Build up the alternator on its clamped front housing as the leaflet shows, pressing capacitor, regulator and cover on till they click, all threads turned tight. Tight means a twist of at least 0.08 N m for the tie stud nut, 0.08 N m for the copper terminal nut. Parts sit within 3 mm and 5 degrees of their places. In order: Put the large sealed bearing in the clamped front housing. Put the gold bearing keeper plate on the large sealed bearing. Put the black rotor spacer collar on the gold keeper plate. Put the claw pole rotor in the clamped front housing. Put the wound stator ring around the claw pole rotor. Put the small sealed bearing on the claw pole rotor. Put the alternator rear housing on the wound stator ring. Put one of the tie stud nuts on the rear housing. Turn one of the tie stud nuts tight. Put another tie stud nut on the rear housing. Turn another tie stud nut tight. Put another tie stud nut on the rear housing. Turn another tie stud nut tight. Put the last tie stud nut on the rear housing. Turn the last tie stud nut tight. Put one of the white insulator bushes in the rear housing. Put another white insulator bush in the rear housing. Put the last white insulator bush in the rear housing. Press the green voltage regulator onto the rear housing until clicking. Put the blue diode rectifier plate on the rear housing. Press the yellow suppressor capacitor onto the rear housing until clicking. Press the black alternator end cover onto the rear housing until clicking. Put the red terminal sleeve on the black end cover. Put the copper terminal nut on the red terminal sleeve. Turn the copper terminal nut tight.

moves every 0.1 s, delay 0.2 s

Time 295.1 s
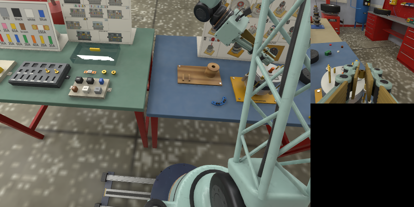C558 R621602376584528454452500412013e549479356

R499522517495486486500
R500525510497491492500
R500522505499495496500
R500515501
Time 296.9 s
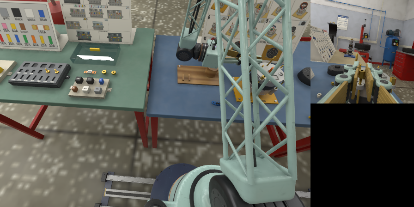C558 R620616385597500477477500403013e541502375

R501505500
R500504500
R500503500
hold
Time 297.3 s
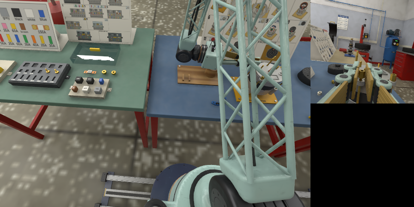C558 R620618385597500477477500403013e541504376

hold
R500500500
hold
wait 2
R500500500500500500510
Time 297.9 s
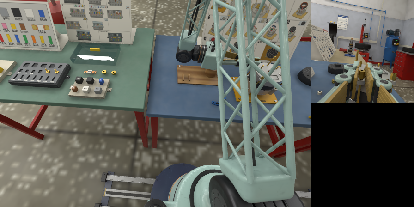C558 R620618385597500477477500403013e541504376

hold
hold
hold
hold
hold
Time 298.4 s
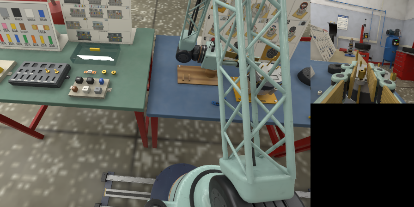C558 R620618385597500477477500403024e541504376

R501500500501500505500
R501499500502500510500
R502497498504500515500
R502497499504500517500
R502496499505500519500
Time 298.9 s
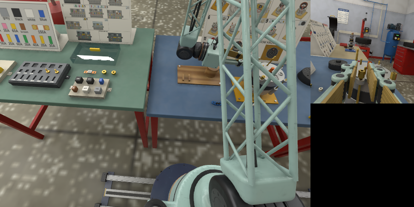C558 R621618385597511477477500403024e542495370

R502497500505500520500
R503496499505500522500
R503497499505500524500
R503497499506497525500
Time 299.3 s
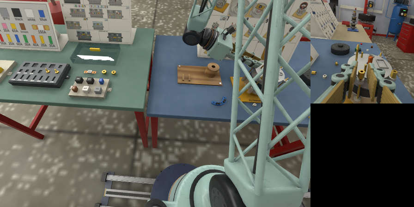C558 R622617384590537479477499403024e548478354

R503498499506494525500
R502499498505490526500
R502500499504487526500
R502499499503486525500
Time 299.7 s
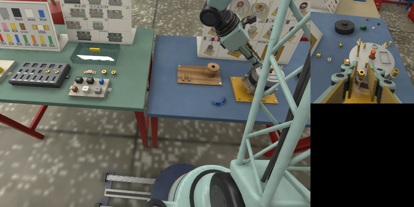C558 R623616384574566488485499401024e558460331

R501500499502485524500
R501500499501487522500
R501500499500489519500
R501501500499490517500
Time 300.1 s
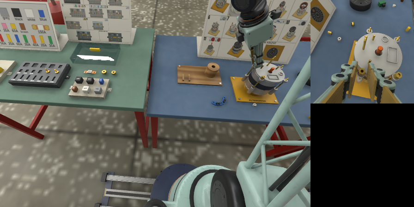C558 R623616384550586501505499400024e567450312

R502500499499490516500
R502500500498491515500
R502501500498493515500
R501502500497494515500
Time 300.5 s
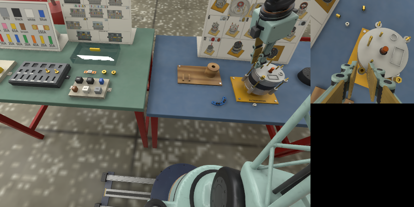C558 R624616384530595505519499402024e574447305

R502501499496494516500
R501501500496495516500
R502501500496497515500
R501502501498499510500
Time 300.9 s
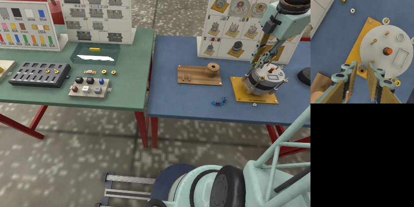C558 R624616384509600502528499404024e582449306

R500501501499500505500
hold
hold
R500501499
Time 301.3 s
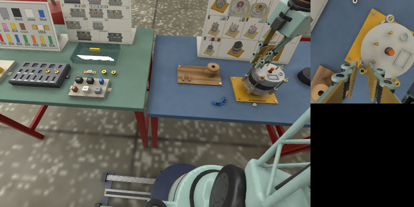C558 R625616384500600500529500404024e586451307

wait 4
R499500499
R499500500500500500485
R499500500
hold
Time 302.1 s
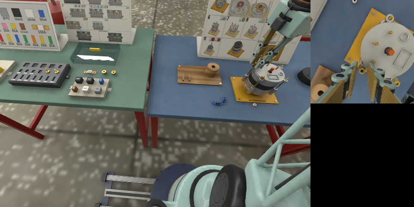C558 R624617384500600500529500404024e586451307

hold
hold
hold
R500500500500517500500
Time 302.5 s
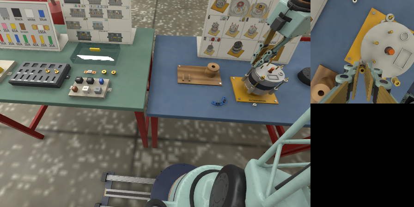C558 R624617384500600500529500404012e586451307

R500500500500534500500
R500500500500542500500
R500500500500542500500
R500500500500542500500
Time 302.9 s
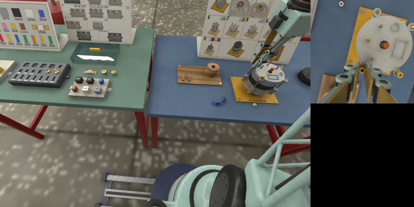C558 R624617384500600500489500401012e586451307

R500500500500542500500
R500500500500542500500
R500500499500542500500
R500500499500543500500
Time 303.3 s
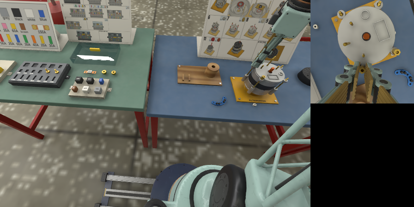C558 R624617384500600500434500425012e586451307

R500500499499542500500
R500500500499542500500
R500500499500542500500
R500500499500542500500
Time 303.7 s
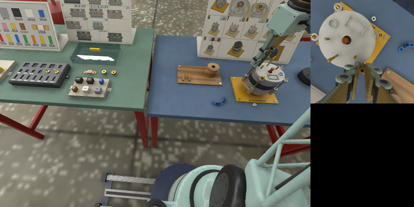C558 R624617384500600499402500478012e586451308

R500500499500542500500
R500499500499542500500
R500499499500542500500
R500499499500542501500
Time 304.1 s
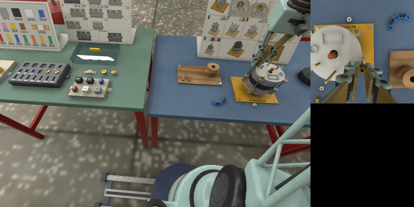C558 R624617384500600500408501538012e586451308

R500499499500542500500
R500499499500543500500
R499499500500542500500
R500499499500542500500
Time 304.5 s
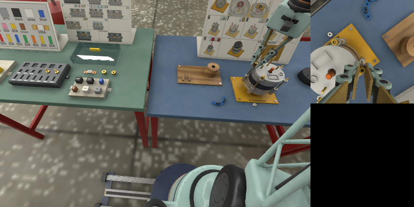C558 R624617384500600500447500585012e586451307

R499499500500542500500
R500499499500542500500
R500499500500542501500
R500499500500543501500
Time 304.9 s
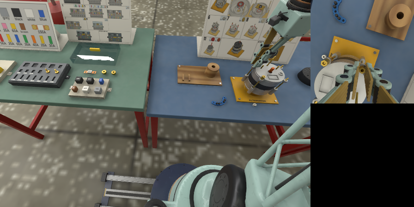C558 R624617384500600500506500600012e586451307

R499499500500542500500
R499499500500542499500
R500499500500542500500
R500499500501542501500
